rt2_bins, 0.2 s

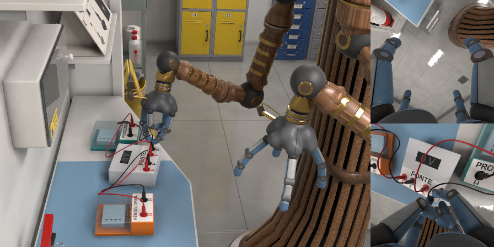R 596 -111 102, 25 28 -93, -65 -66 -38, 0, tips 0 34 122, 12 2 179, 0 39 179, -10 2 178. L 373 455 317, 9 -5 -99, -31 -95 2, 195, tips 0 110 179, 110 0 179, 0 -110 179, -110 0 179. Base. Camera 911 1437 1127, -23 -82 -52, -97 25 3

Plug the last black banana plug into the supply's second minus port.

0 128 128 128 128 128 128 255 128 128 128 128 121 128 128 128 128 125 120 130 128 128 128 128 128 128 0 128 128 128 128 128 128 128 128 128 128 128 128 128 128 128
